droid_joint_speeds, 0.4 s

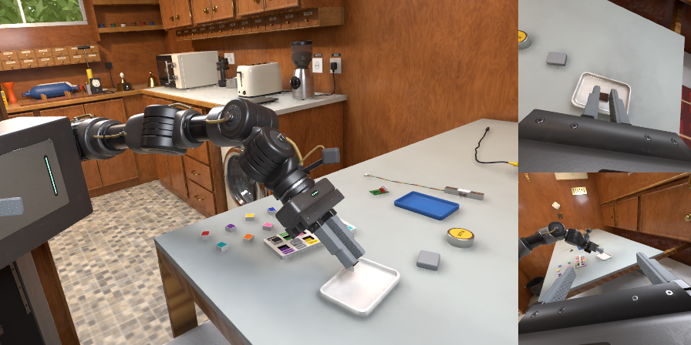R joints 51 75 -8 143 -50 -17 -66, 485 -295 215, 85 52 -7, 52 -85 9, 110. L joints 97 -14 -62 11 -50 -22 -104, 837 -25 55, 69 -26 -67, -35 -94 0, 18. Torso joints 523. Camera 884 -526 379, -33 88 -34, 94 32 -8

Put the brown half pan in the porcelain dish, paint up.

[0.01, -0.01, -0.01, 0.00, -0.01, 0.00, 0.00, 0.00, -0.09, 0.08, 0.05, 0.20, 0.02, -0.12, 0.02, 1.00, 0.000]
